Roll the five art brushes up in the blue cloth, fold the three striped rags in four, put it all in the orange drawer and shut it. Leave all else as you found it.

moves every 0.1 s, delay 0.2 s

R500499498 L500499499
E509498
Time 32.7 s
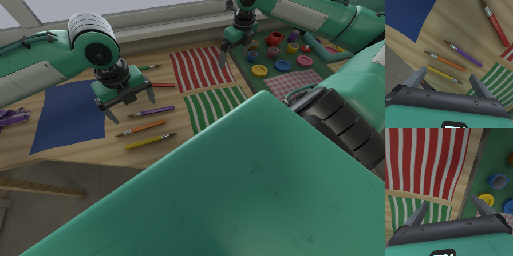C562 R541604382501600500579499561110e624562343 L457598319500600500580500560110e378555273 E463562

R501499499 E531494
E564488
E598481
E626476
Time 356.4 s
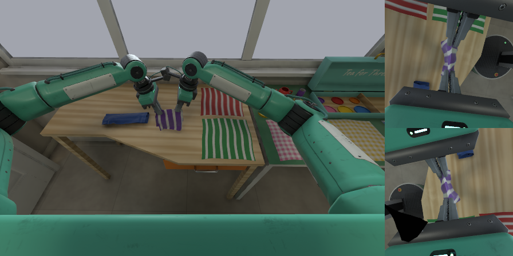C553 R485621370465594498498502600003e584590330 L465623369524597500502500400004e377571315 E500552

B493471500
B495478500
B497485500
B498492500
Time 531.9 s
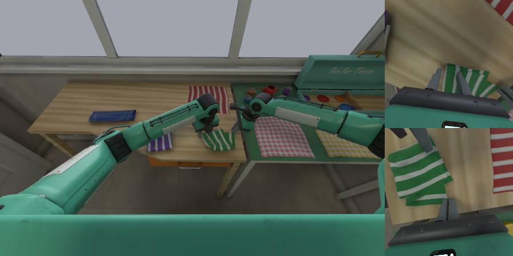C552 R553662372469595509499491600004e633583305 L514660365498600505594500535039e434614319 E500552

L499501500
hold
L500499499
hold
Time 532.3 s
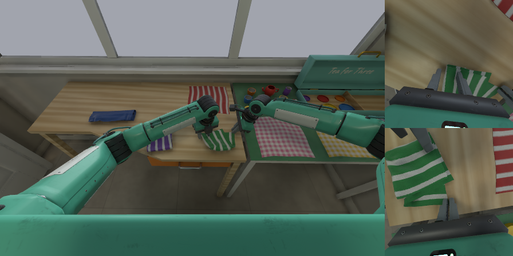C552 R553663372469595509499491600004e633583305 L514662365498600505594500535039e434615319 E500552

hold
hold
R499499499 L499500499
R498500499
R498501499 L499501499
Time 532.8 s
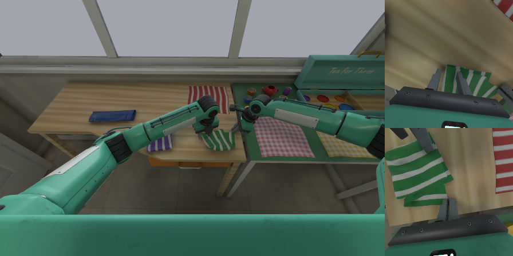C552 R553663372469595509499491600004e633583305 L515662365498600505594500535039e434615319 E500552

hold
R499500499 L499500499
L499500499500500500493
hold
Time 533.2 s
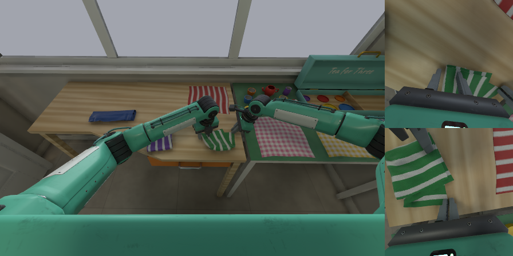C552 R553663372469595509499491600004e633583305 L514663365498600505594500535039e434615319 E500552

hold
hold
L499499499500500500492
hold
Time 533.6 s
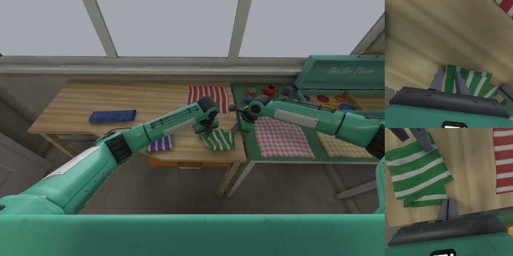C552 R553663372469595509499491600004e633583305 L514663365498600505594500535032e434615319 E500552

L500498500500500500492
hold
L499499499
hold
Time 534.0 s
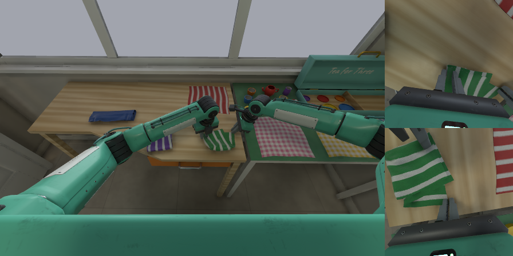C552 R553663372469595509499491600004e633583305 L515663365498600505594500535016e434615319 E500552

L499499499500500500493
hold
hold
hold
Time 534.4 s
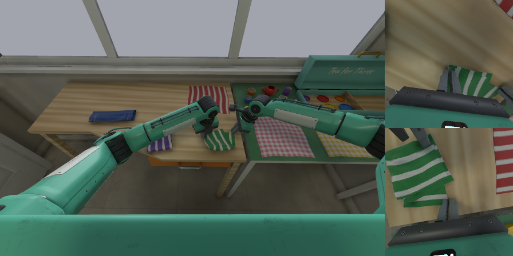C552 R553663372469595509499491600004e633583305 L514663365498600505594500535008e434615319 E500552

L499499499500500499495
hold
L499500500500500500500
hold
L499499499
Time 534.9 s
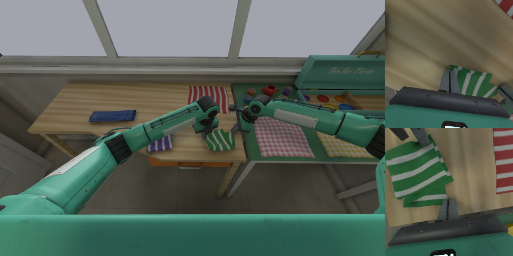C552 R553663372469595509499491600004e633583305 L514663365498600504594500535002e434615319 E500552

hold
L499499499
hold
hold
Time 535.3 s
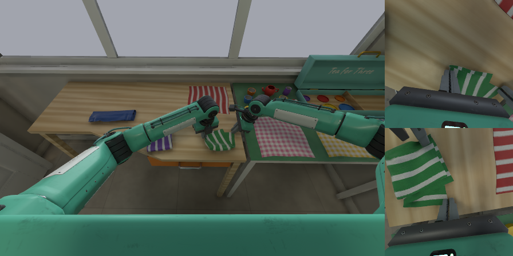C552 R553663372469595509499491600004e633583305 L514663365498600504594500535002e434615319 E500552

hold
L499496499
L500493499
L500490499500501500500
L501490499500502500500
L501490499500502500500
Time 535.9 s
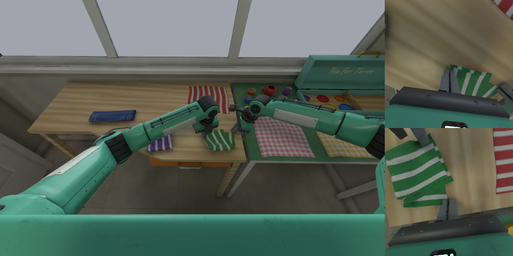C552 R553663372469595509499491600004e633583305 L515661365498600504594500534002e434615319 E500552

L502493499500502500500
L503495499500503500500
L503498499500504500500
L505498500500506500500
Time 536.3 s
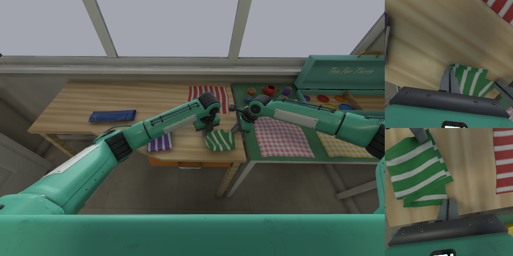C552 R553663372469595509499491600004e633583305 L516658365498600505595500532002e435613320 E500552

L506498500500507500500
L508498500501507499500
L509498501501508499500e506493504
L509498501500509500500
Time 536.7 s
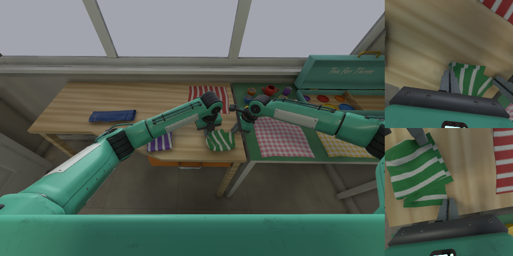C552 R553663372469595509499491600004e633583305 L518658365498600504597500524002e437612321 E500552

L508498501500509500500
L508500500500508500500
L508499501500507500500
L508498501500507500500
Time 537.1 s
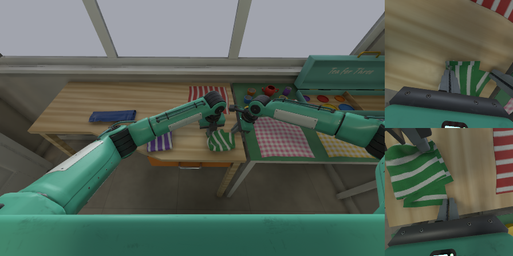C552 R553663372469595509499491600004e633584305 L522658366499600505599500510002e439610322 E500552

L506498501500506500500
L504499500500504500500
L502499500500503500500
hold
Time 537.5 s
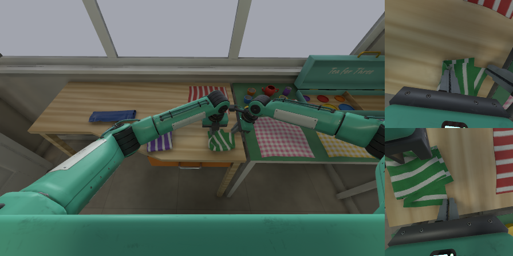C552 R553664372469595509499491600004e633584305 L525657367500600505600500502002e442609323 E500552

L500499499
hold
hold
R499498500 L498499499500500497500
R498495500499500501500 L497499499500500494500
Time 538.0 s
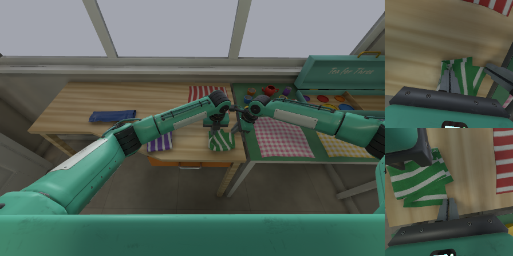C552 R553663372469595508499491600004e633584305 L526657367500600505600500501002e443608323 E500552

R498491501 L496499500500500491500
R498489501498500502500 L496499500501500490500
R498490501498500502500 L497499499501500489500
R498492501498500502500 L496500499500500488500
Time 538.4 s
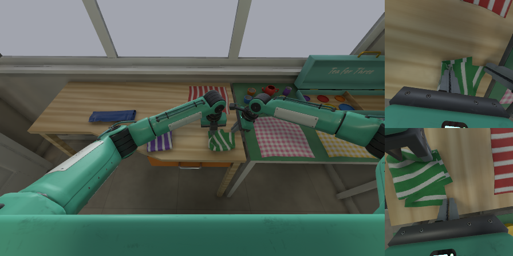C552 R552661373468594507500493600004e633583305 L525657367511599505599489500002e437611321 E500552

R496494501 L496499500500500487500
R494497501499500502500 L495500499500500488500
R491498501499500502500 L496499499500500488500
R490498502498500502500 L497499499500500489500
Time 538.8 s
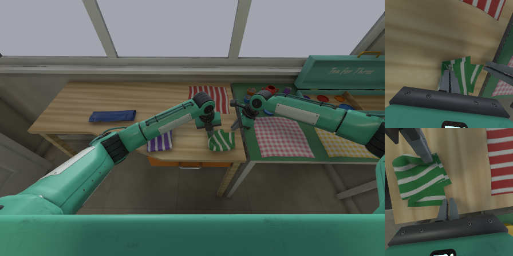C552 R551659373465593505500495600004e632583306 L523658367529596505596471500002e429616317 E500552

R487498502 L497499500500500490500
R486498502499500501500 L497499500500500492500
R485498501499500502500 L497499499500500494500
R485498501499500502500 L499499499500500496500
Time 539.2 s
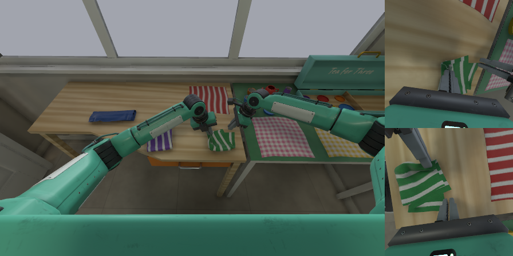C552 R546658374463593503500497600004e629584308 L522658367540591505591459500002e423620313 E500552

R485499502499500501500 L499499499
R485498502499500501500e489500510 L499500499
R487498501
R490498501500500501500
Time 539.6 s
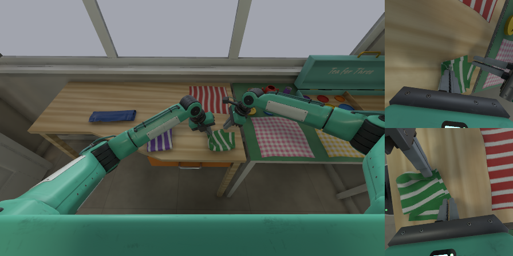C552 R540658376461592501500499600004e626585311 L522658367544590505590456500002e422621312 E500552

R492499500500500501500
R495499500
R497499499
hold
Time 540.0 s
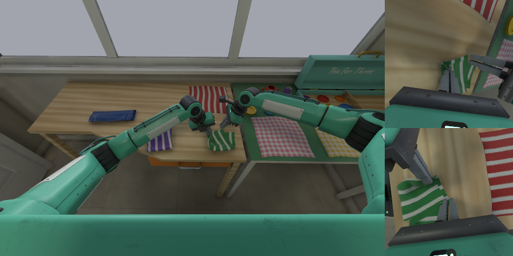C552 R537658376460592501500499600004e624585313 L522657367544590505590456500002e422621312 E500552

R499499499
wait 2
R498501499
R497503499
R496505498
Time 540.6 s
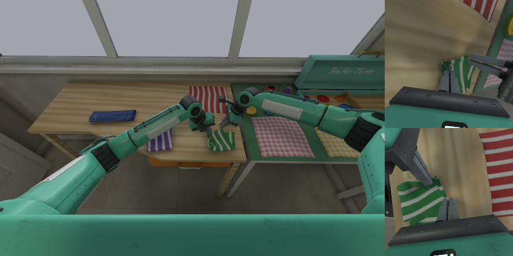C552 R537658376460591501500499600004e624585313 L522658367544590505590456500002e422621312 E500552

R495506498
R494506498
R494506498
R496504498
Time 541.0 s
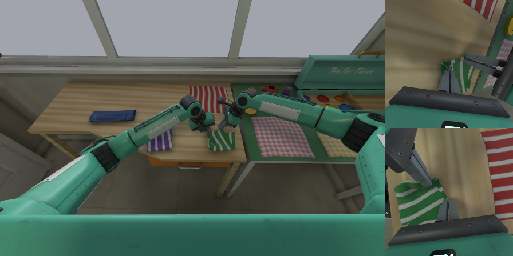C552 R535661376460591501500499600004e622587313 L522658367543590505590456500002e422621312 E500552

R497503498
hold
hold
hold
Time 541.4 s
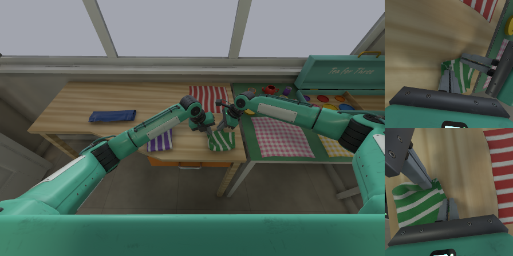C552 R534663375460591501500499600004e622588313 L522657367544590505590456500002e422621312 E500552

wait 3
R499500499
hold
R500501499
hold
hold
R501501499
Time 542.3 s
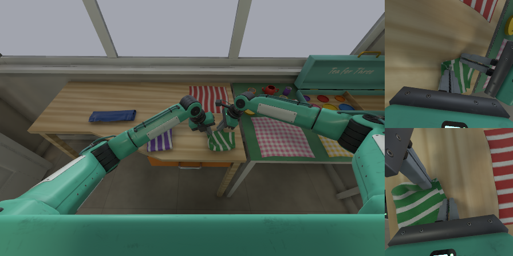C552 R534663375460591501500499600004e622588314 L522658367544590505590456500002e422621312 E500552

R503500499
R506500499
R507500499
R508500499
R509500498
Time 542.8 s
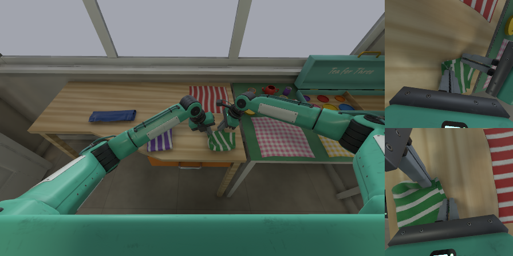C552 R536663375460591501500499600004e623588313 L522658367544590505590456500002e422621312 E500552

R510500498
R510500498
R509500499
R508500499
